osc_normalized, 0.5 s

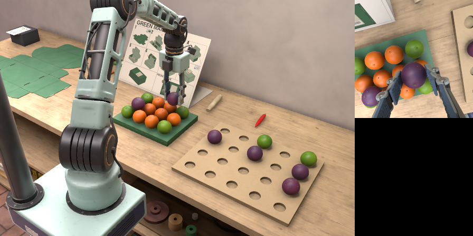R 573 136 133, -1 0 -100, -3 -100 0, 50. Base. Camera -402 -537 842, 69 46 -56, 56 -83 0

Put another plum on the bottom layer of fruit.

[0.066, 0.093, 0.013, -0.005, 0.001, 0.029, 0.31, 0.000, 0.000, 0.000]
